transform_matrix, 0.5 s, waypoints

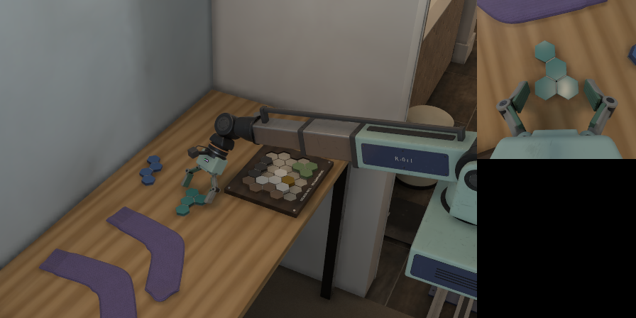R 802 58 19, 21 58 -79, 94 -34 0, 94. Base. Camera 41 1274 1194, 37 -72 -59, -89 -46 0
matrix: 0.264 0.942 0.209 0.802 0.742 -0.337 0.579 0.058 0.616 0.003 -0.788 0.019; gripper: 0.094
base: 0.000 0.000 0.000

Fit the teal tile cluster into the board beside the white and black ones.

matrix: 0.264 0.942 0.209 0.802 0.743 -0.336 0.579 0.057 0.615 0.003 -0.788 0.018; gripper: 0.066
